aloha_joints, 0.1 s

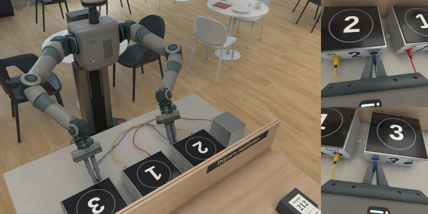R joints 92 43 -108 67 -101 44 33, 872 -415 53, 57 0 -82, -1 -100 -1, 13. L joints 90 12 -106 64 -112 51 68, 877 26 50, 57 -12 -81, 0 -99 15, 13. Torso joints 683. Base. Camera 1684 -679 1128, -63 47 -62, 58 81 3
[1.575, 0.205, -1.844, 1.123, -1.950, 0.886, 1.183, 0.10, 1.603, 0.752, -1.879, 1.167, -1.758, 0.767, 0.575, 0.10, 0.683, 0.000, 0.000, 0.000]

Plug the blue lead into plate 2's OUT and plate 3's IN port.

[1.565, 0.184, -1.835, 1.055, -1.924, 0.874, 1.129, 0.00, 1.597, 0.738, -1.873, 1.137, -1.742, 0.766, 0.552, 0.00, 0.683, 0.000, 0.000, 0.000]
